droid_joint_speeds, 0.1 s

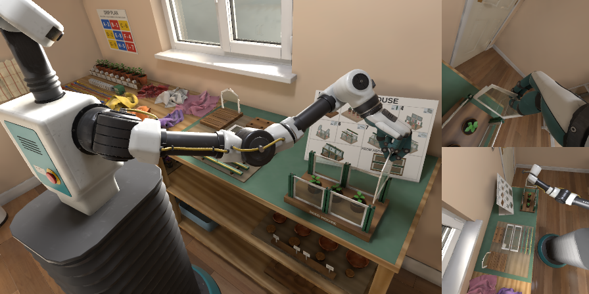R joints 56 43 45 -17 -90 59, 434 -732 1037, -12 -10 -99, -11 -99 12, 0, tips 15 39 124, 23 53 125, 6 52 125, -10 43 56, -22 42 51. Torso joints 354. Base. Camera -297 -690 1555, 66 48 -58, 50 -86 -13

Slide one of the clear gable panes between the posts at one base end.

[-0.03, 0.00, -0.03, 0.01, 0.04, 0.03, 1.00, 0.000, 0.000, 0.000, 0.000, 0.000, 0.000, 0.000, 0.000, 0.000, 0.000, 0.000, 0.000, 0.000, 0.000, 0.000, 0.000, 0.000, 0.000, 0.00]
